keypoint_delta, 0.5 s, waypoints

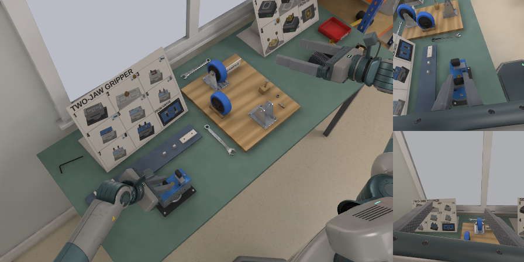R 300 697 703, -75 30 59, 66 24 72, 128. L -55 1055 456, 48 75 47, 66 5 -75, 24. Base. Camera 1212, 4 85 53, 100 -4 0

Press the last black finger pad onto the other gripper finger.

R500500500500500500500499500 L500500500510501489490499512 B500500500
